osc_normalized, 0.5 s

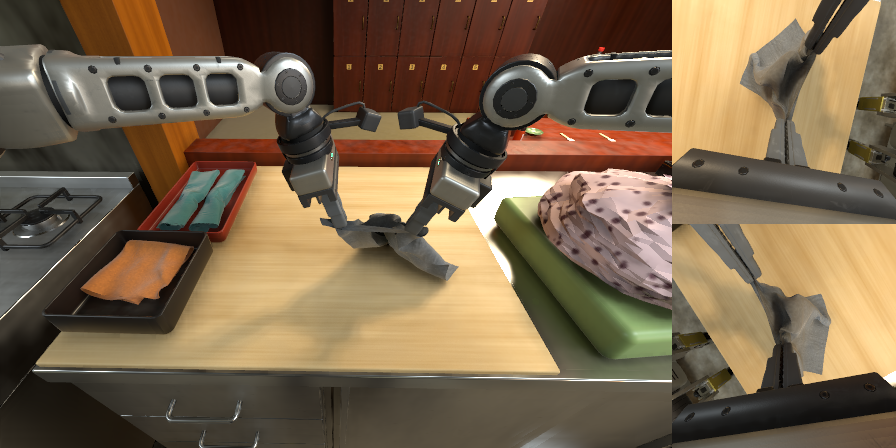R 457 -120 137, 15 29 -94, 94 -35 4, 2. L 477 -5 133, 3 -32 -95, -100 3 -4, 2. Base. Head 0 40. Camera 125 0 414, 77 0 -64, 0 -100 0

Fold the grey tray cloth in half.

[0.219, 0.199, 0.267, -0.116, -0.098, 0.113, 0.95, 0.166, 0.203, 0.295, 0.079, -0.123, 0.005, 0.95, 0.000, 0.000, 0.000, 0.000, 0.000]
